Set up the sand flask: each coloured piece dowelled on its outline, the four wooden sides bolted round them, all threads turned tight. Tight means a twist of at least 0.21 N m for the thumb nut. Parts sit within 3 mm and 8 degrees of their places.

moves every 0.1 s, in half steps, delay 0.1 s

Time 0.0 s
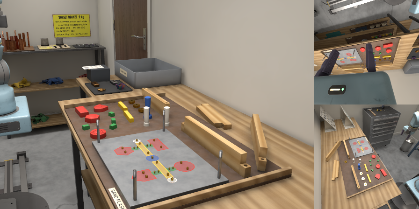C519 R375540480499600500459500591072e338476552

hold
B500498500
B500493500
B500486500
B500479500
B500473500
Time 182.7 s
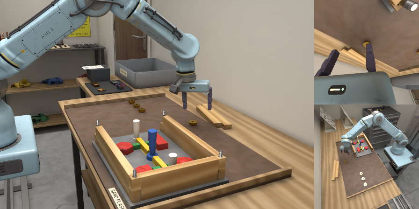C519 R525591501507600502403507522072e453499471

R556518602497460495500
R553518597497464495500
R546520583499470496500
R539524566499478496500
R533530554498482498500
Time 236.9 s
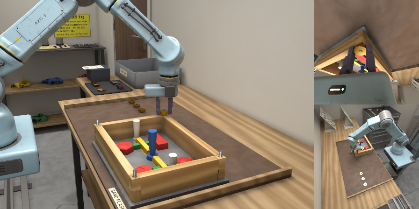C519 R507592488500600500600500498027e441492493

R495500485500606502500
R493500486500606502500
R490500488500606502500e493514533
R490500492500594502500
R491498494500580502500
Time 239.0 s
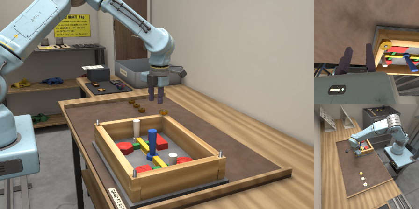C519 R499587502500600500573500431035e430492508

R476514575500402500500
R476514575500402500500
R476514575502402500500
R476514575502402500500
R476514577500402500500
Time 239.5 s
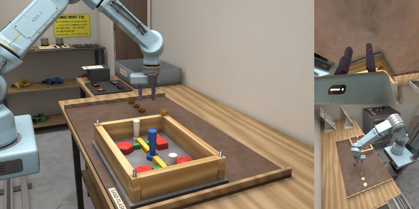C519 R492591524500600500598500520035e428491509

R475518581500404500500
R475526581500410500500
R476532575500420500500
R483536552500446500500
R490536527500474500500
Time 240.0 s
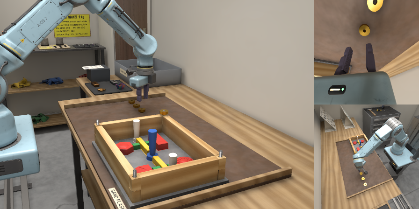C519 R485597545500600499547501588035e430495513

R496522509500492500500
R499508504
hold
R500500498500500500500
R500500498
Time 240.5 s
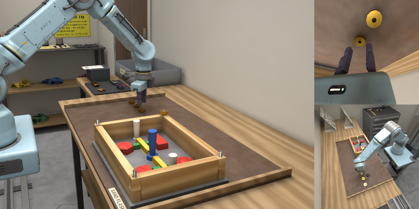C519 R484602549500600499536501593035e431498515

hold
R500502500
R500514498
R498528498502500498500
R500536498
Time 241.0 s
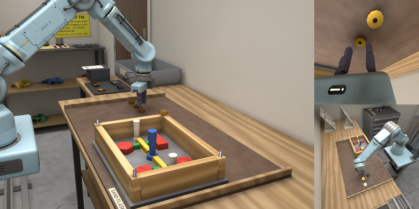C519 R484604549500600499536501593035e432499516

R498532498
R498520498
R498510498
hold
hold
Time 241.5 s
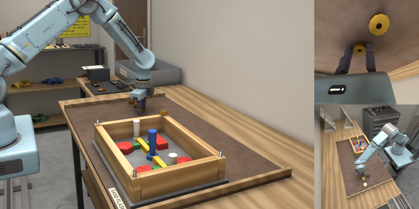C519 R484610548500600500536500593035e434502516

R500500500500500500484
hold
hold
hold
hold
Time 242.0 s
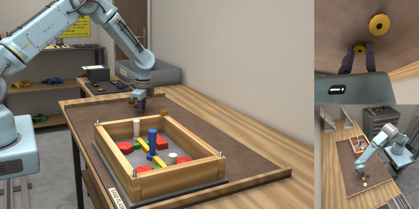C519 R484611548500600500536500593029e434502516

hold
R495482493500496500500
R492462482500488500500
R487442465500470500500
R480432449500450500500
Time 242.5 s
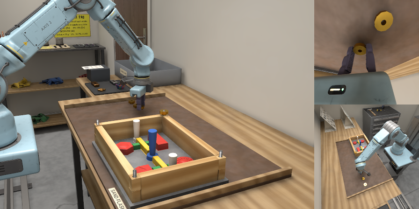C519 R482605545500600500529500596029e432499514

R472428431500432500500
R467428415498416500500
R465444407498406500500
R463464404498404502500
R463482404500406502500
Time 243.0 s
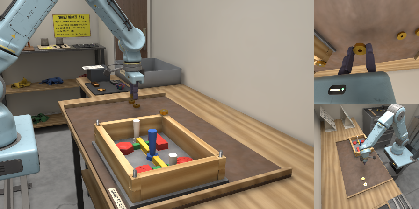C519 R474588524500600500456500590029e426480493

R463492406500406500500
R463494404500406500500
R463496404500406500500
R463496406500408500500
R463496406498410500500
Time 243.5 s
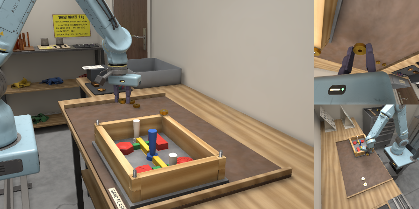C519 R464585497500600500402500522029e421471471

R463496404500414500500
R463496404500422500500
R464496409500432500500
R468498418500442502500
R475504433500458502500
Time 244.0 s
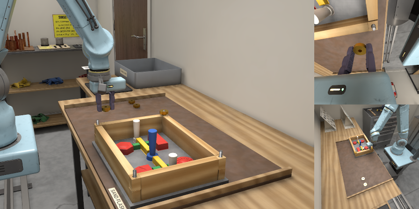C519 R453584472500600500413500450029e411466454

R483508455500478500500
R491508476500490500500
R496504491
hold
hold
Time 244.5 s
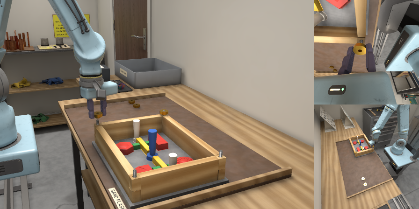C519 R450586463499600500422500437029e408465449

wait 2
R500504500
R498510500
R498512500500500498500
R500510502
R500508502
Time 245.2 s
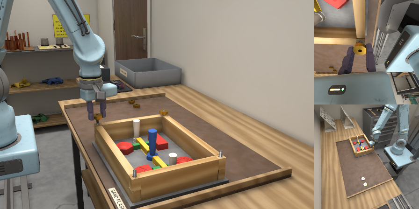C519 R449587463500600500422500437029e410466449

R502508500
R500508498
R500510500
R500510500
R500510500
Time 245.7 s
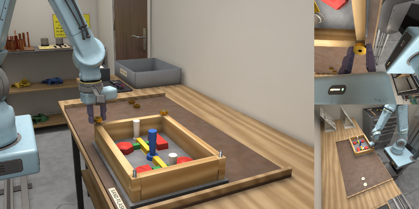C519 R449590463500600500422500437029e412467449

hold
R500506500
hold
hold
R499504504500534500505
R498504508500570500500
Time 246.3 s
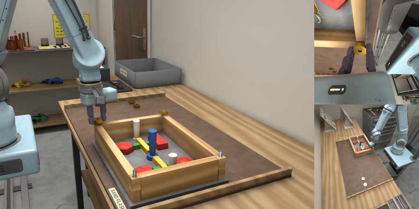C519 R449591464500600501420501440029e413467449

R498502510500592500500
R499502512502604500500
R503502513502610500500
R505502513502614500500
R508502512500614500500
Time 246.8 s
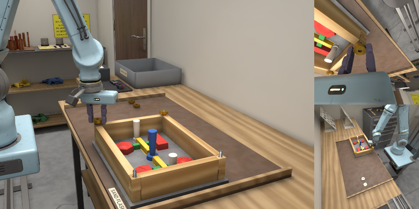C519 R449591467500600501404500528029e412466457

R510500510500612502500
R512500509502616502500
R513500505502612500500
R514500503502612500500
R515500499502614500500
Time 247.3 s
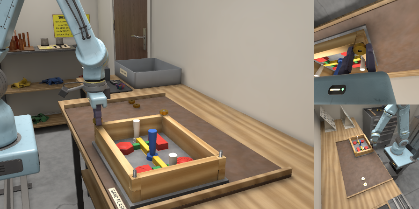C519 R451591469500600500477500597029e413467465

R513500497502614500500
R513500495500614500500
R510500492502614502500
R508500490502610502500
R506500489502612502500
